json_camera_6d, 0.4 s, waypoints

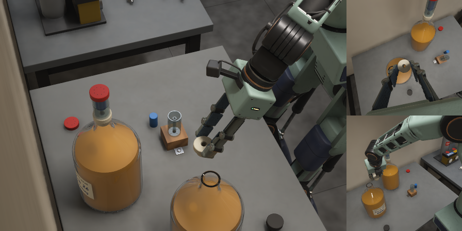R 71 49 1168, -45 64 63, -20 -76 62, 40. Base. Camera 1286, 1 -63 -77
{"arm": {"position": [0.071, 0.049, 1.168], "rotation": [-0.873, -0.154, -0.463, -0.197, -0.757, 0.623], "gripper": 0.040}, "base": [0.000, 0.000, 0.000]}

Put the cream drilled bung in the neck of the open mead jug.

{"arm": {"position": [0.080, 0.071, 1.153], "rotation": [-0.873, -0.154, -0.462, -0.197, -0.757, 0.623], "gripper": 0.031}, "base": [0.000, 0.000, 0.000]}
